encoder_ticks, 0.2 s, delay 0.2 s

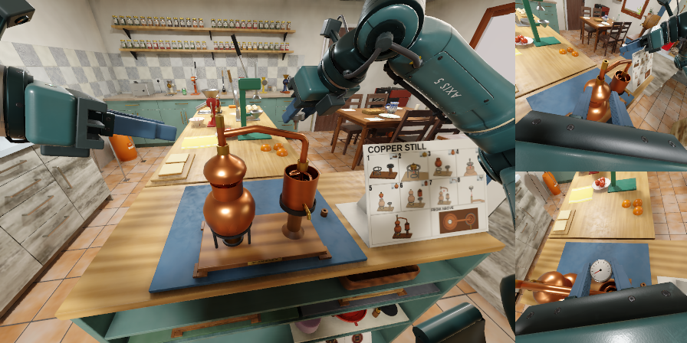R joints 108 57 -64 117 -101 92 51, 476 -221 363, 74 11 -67, 14 -99 0, 34. L joints 75 35 -30 126 -99 79 24, 404 41 377, 47 -78 -40, -86 -52 0, 33. Torso joints 406. Base. Head -17 31. Camera 116 -26 457, 82 -24 -51, -28 -96 0
3271,2696,1318,3382,900,3096,2624,34,2904,2447,1711,3481,925,2946,2318,33,406,0,0,2048,1860,2400

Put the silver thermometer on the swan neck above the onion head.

3350,2538,1334,3326,955,3138,2666,1,2902,2448,1711,3482,925,2945,2318,32,406,0,0,2048,1860,2400
